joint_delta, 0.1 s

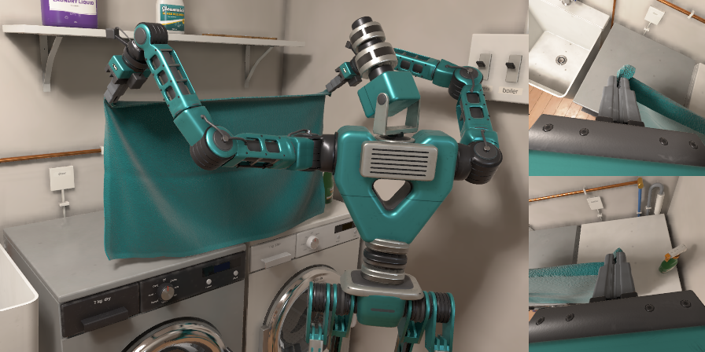R joints 128 6 -93 70 -72 52 22, 517 151 503, 51 62 -59, 77 -64 -1, 3. L joints 84 137 -30 77 -99 101 -1, -28 728 492, 34 61 -72, 87 -49 0, 4. Torso joints 244. Camera -1232 241 627, 96 7 -26, 9 -100 4

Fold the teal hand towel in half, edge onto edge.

R438470458494418370532499 L565467403528453431527498
